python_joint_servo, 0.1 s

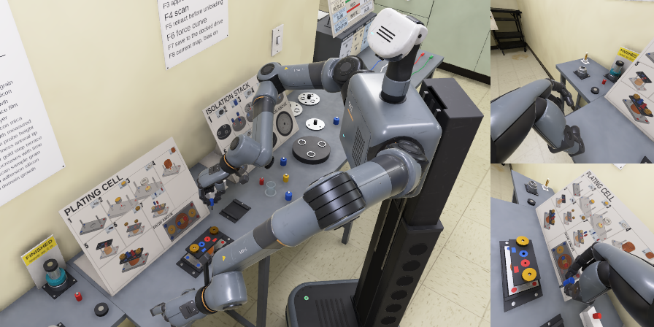R joints 55 50 -78 119 26 -78 91, 532 -47 130, 0 0 -100, 100 -3 0, 0, tips 15 34 123, 24 56 124, 6 45 63, -14 43 56. L joints 108 64 -147 98 159 13 30, 637 309 129, 24 -59 -77, -86 -50 12, 23, tips 17 -19 108, 26 -73 109, 6 -44 75, -13 -41 67. Torso joints 755. Base. Camera 505 948 1167, -6 -74 -67, -100 8 0
right.servo_j([0.959, 0.864, -1.354, 2.081, 0.448, -1.367, 1.585])
right.gripper.move(0.000)
right.move_thumb(0.015, 0.034, 0.123)
right.move_index(0.024, 0.056, 0.124)
right.move_middle(0.006, 0.045, 0.063)
right.move_ring(-0.014, 0.043, 0.056)
left.servo_j([1.879, 1.113, -2.562, 1.718, 2.778, 0.232, 0.517])
left.gripper.move(0.023)
left.move_thumb(0.017, -0.019, 0.108)
left.move_index(0.026, -0.073, 0.109)
left.move_middle(0.006, -0.044, 0.075)
left.move_ring(-0.013, -0.041, 0.067)
torso.move(0.755)
base.move(0.000, 0.000, 0.000)

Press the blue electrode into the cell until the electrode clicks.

right.servo_j([1.021, 0.660, -1.338, 1.904, 0.477, -1.488, 1.664])
right.move_thumb(0.021, 0.048, 0.119)
right.move_index(0.023, 0.043, 0.118)
right.move_ring(-0.013, 0.043, 0.056)
left.servo_j([1.878, 1.116, -2.561, 1.719, 2.775, 0.230, 0.517])
left.move_thumb(0.018, -0.019, 0.108)
left.move_index(0.027, -0.073, 0.109)
left.move_middle(0.006, -0.044, 0.074)
